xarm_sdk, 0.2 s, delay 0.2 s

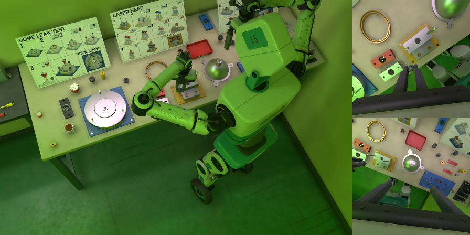R 338 -156 1196, 0 0 -100, 0 -100 0, 128. L 370 158 987, 0 1 -100, -67 -74 -1, 19. Base. Camera -273 755 2506, 31 -29 -91, -60 -80 5
right.set_servo_cartesian([338.2, -156.4, 1195.8, 179.9, 0.0, 0.0])
right.set_gripper_position(850)
left.set_servo_cartesian([369.9, 157.7, 987.3, -179.7, 0.3, -42.2])
left.set_gripper_position(126)
base.move(0.0, 0.0, 0.0)

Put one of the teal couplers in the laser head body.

right.set_servo_cartesian([338.0, -156.1, 1195.9, 180.0, 0.0, 0.0])
left.set_servo_cartesian([359.6, 123.1, 946.4, -180.0, -0.1, -39.4])
left.set_gripper_position(2)
base.move(-0.3, 0.0, 0.0)
